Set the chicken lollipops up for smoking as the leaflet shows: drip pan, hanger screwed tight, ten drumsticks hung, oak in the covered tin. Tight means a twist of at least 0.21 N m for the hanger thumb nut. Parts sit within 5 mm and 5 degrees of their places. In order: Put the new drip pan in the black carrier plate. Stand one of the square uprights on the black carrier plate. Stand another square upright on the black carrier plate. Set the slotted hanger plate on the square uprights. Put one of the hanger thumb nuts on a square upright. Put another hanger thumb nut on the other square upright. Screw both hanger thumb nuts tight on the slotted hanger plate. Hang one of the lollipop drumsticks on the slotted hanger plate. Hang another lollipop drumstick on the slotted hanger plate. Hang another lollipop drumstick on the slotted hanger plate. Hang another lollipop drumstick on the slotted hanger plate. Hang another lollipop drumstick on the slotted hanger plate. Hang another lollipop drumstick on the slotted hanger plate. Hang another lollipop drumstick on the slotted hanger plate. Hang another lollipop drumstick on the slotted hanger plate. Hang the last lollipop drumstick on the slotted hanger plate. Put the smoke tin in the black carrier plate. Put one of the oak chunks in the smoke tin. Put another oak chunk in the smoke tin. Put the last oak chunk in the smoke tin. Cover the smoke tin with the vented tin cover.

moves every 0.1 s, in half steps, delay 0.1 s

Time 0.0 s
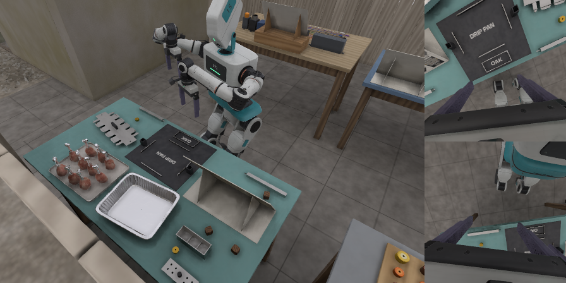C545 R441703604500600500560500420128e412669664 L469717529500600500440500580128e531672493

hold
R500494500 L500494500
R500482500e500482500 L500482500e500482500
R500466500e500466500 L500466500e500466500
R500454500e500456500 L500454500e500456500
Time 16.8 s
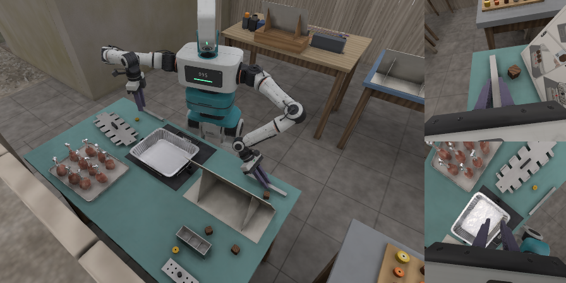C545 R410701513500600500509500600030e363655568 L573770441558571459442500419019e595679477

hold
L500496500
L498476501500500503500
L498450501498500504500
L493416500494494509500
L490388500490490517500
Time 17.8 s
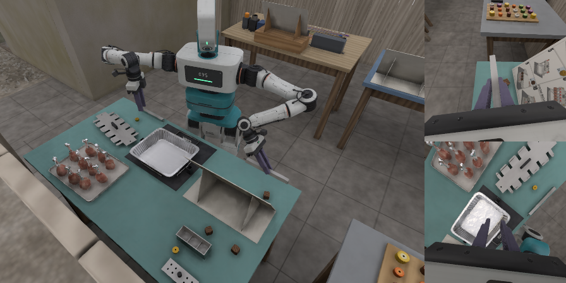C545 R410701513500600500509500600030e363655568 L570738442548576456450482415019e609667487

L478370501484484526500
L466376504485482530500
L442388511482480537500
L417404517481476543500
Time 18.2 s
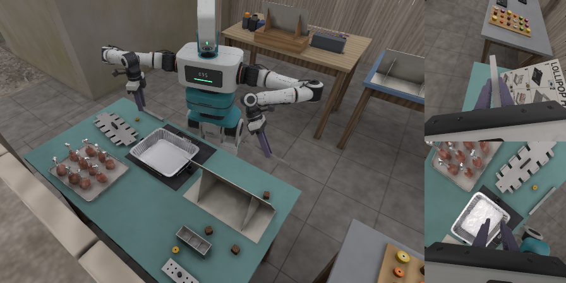C545 R410701513500600500509500600030e364655568 L565710443536580452466463413019e613660493

L390430521483474546500e459452465
L372458526486474549500e444452459
L363480528486476549500e436462454
L361494529488476550500e425470452
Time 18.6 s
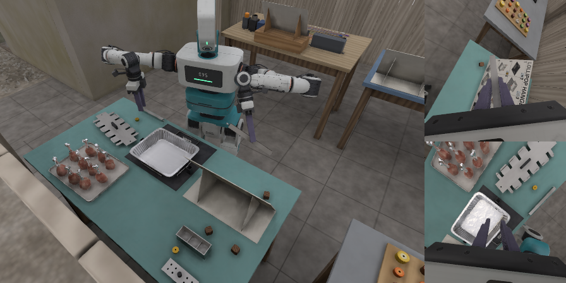C545 R410701513500600500509500600030e364655568 L543694448518582446499446416019e605651487

L361500532493476549500e418474453
L359504533497478548500e413478456
L359506533501478550500e412486462
L361510532502476552500e411496464
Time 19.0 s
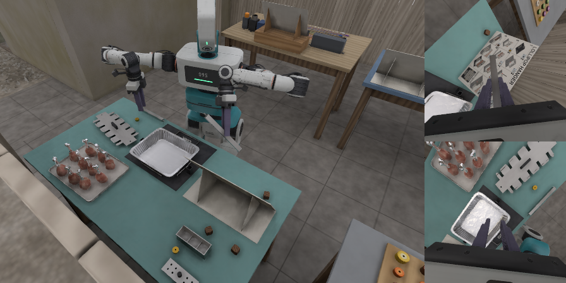C545 R410701512500600500509500600030e364655568 L513693454498582442534446423019e587644477

L368532531504476554500e415514467
L376556529505476555500e419536469
L397584524507478551500e437562469
L422604518508480546500e456580472
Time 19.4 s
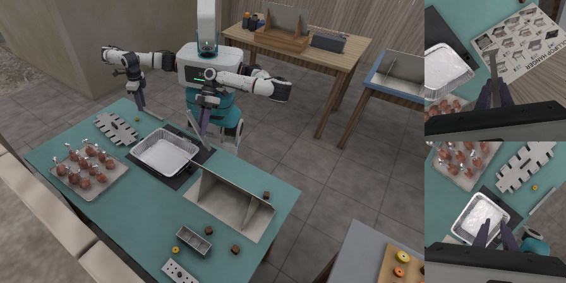C545 R410701513500600500509500600030e364655568 L485700461478578442565467431019e568647469

L450618513509484540500e479594481
L470618509507488534500e496596488
L483596507506492525500
L489568505505494514500
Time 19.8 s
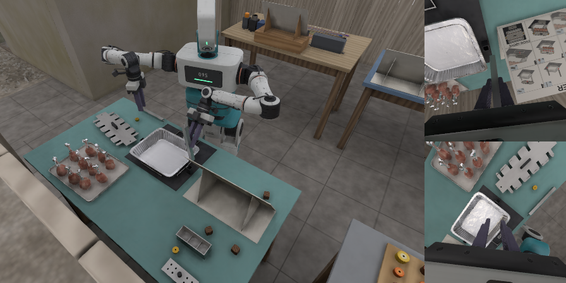C545 R410701512500600500509500600030e364655568 L472726464461572442580495440019e562669465

L495536503503498508500
hold
L500502503500500500500
hold
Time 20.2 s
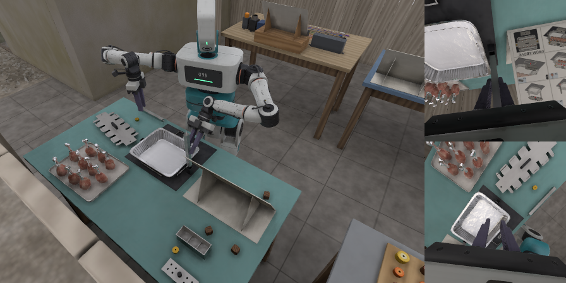C545 R410701512500600500509500600030e364655568 L471733464458570443581500442019e563673465

L500500500
hold
hold
hold
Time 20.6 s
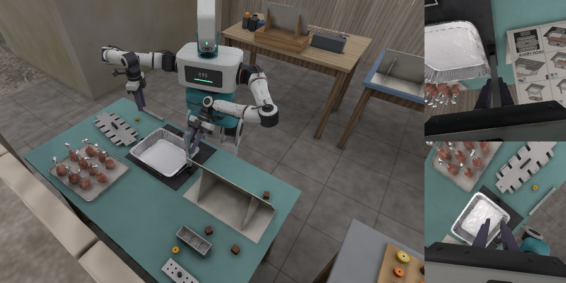C545 R410701513500600500509500600030e364655568 L471733464459571442581500442019e562673465

hold
L500504500
L499508498
L499510498
L499510498
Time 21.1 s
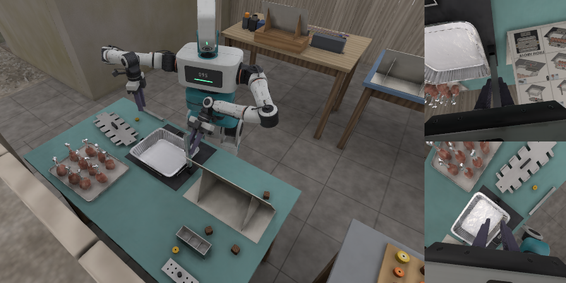C545 R410701513500600500509500600030e364655568 L471734464459571442581500442019e562674465

L500510500
L500512500
L499512498501500502500
L499510498
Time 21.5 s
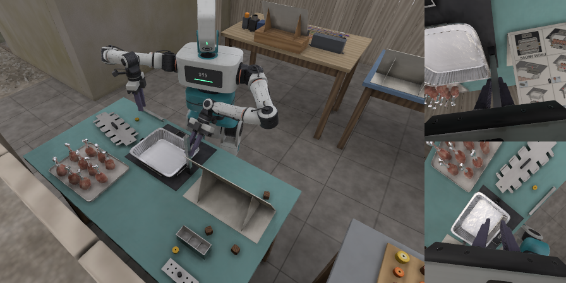C545 R410701513500600500509500600030e364655568 L471737464459571443581500442019e562676465

L500510500
L501510502
L500510500
L500510500
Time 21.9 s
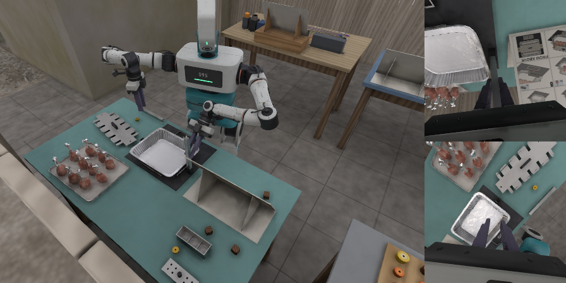C545 R410701513500600500509500600030e364655568 L471739464458571443581501442019e563677465

L501510502e496500501
L501510502
L500510500
L500512500
